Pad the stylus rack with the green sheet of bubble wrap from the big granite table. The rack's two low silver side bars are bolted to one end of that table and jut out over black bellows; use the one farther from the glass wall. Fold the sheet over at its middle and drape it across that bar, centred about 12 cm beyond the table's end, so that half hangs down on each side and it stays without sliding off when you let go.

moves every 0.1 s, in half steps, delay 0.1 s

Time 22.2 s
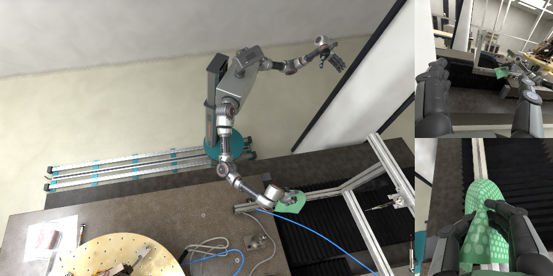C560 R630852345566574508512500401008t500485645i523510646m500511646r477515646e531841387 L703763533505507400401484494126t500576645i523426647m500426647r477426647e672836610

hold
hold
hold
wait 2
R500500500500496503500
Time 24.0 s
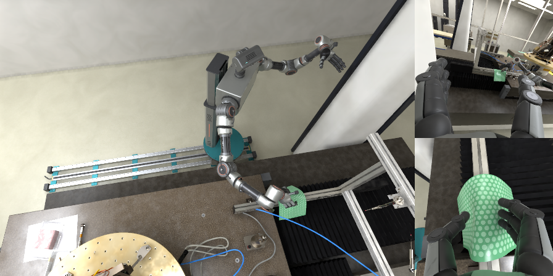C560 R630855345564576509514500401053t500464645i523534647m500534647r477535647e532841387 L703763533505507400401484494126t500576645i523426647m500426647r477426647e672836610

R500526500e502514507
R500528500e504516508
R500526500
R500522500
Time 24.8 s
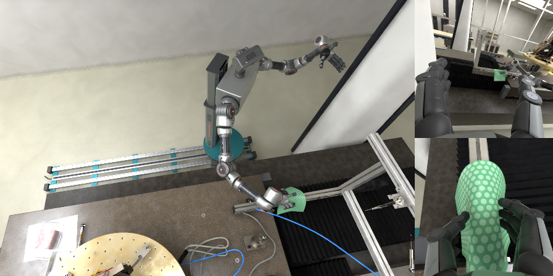C560 R630864345564576509514500401053t500464645i523534647m500534647r477535647e531845389 L703763533505507400401484494126t500576645i523426647m500426647r477426647e672835610

hold
R500496500t500496500i500504500m500504500r500503500
R500494500t500491500i500509500m500509500r500509500
R500490500t500486500i500514500m500514500r500514500
R500484500t500487500i500513500m500513500r500512500
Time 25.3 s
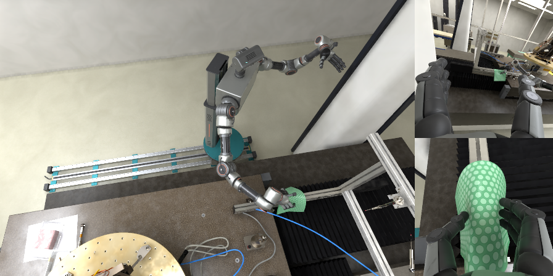C560 R630863345564576509514500401063t500459645i523540647m500540647r477540647e531844389 L703763533505507400401484494126t500576645i523426647m500426647r477426647e672835610

R497464500i500508500
R492444501
R483432502500500497500
R473432504
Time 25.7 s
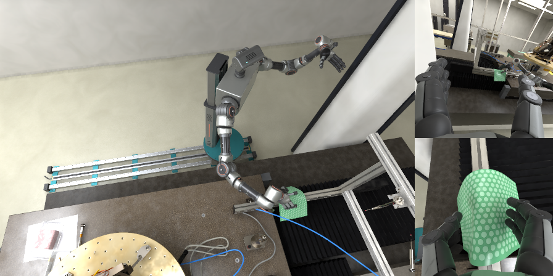C560 R629854345564576509514500401084t500449645i523550647m500550647r477550647e530840387 L703763533505507400401484494126t500576645i523426647m500426647r477426647e672835610

R461432510501502493500e468490495
R450434514502506488500
R444436519503506487500
R439436523503506487500
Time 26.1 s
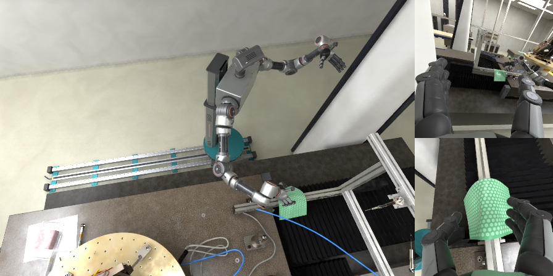C560 R620839348569572507511499401085t500448645i523550647m500551647r477550647e520838387 L703763533505507400401484494126t500576645i523426647m500426647r477426647e672836610

R436436523504506485500e440502511
R440440521503506487500e453508514
R462464513502504491500
R486488504
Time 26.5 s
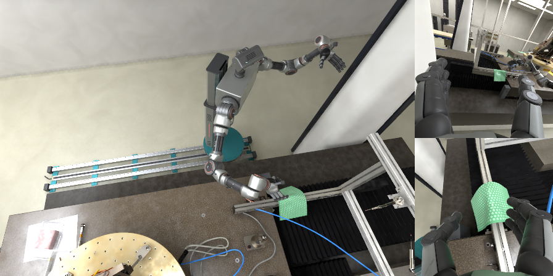C560 R607826352576565504506499400085t500448645i523550647m500551647r477550647e509839389 L703763533505507400401484494126t500576645i523426647m500426647r477426647e672836610

hold
hold
hold
hold
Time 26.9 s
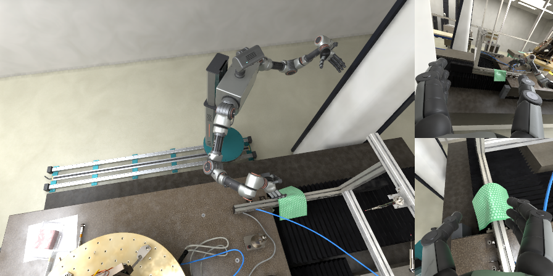C560 R606826353577564504506500400085t500448645i523550647m500551647r477550647e509839389 L703763533505507400402484494126t500576645i523426647m500426647r477426647e672836610

hold
hold
hold
hold
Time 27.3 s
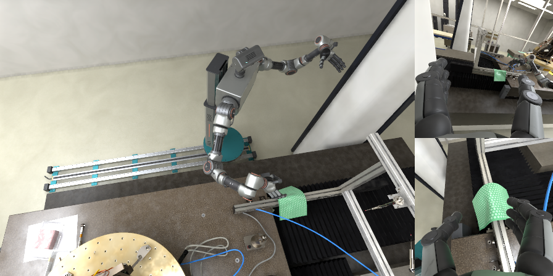C560 R606826353577564505506500400085t500448645i523550647m500551647r477550647e509839389 L703763533505507400401484494126t500576645i523426647m500426647r477426647e672835610

hold
hold
hold
hold
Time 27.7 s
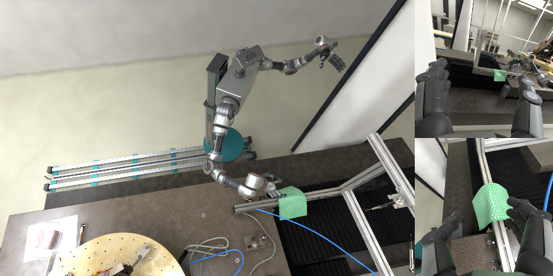C560 R606825353577564505506500400085t500448645i523550647m500551647r477550647e509839389 L703763533505507400401484494126t500576645i523426647m500426647r477426647e672835610

done
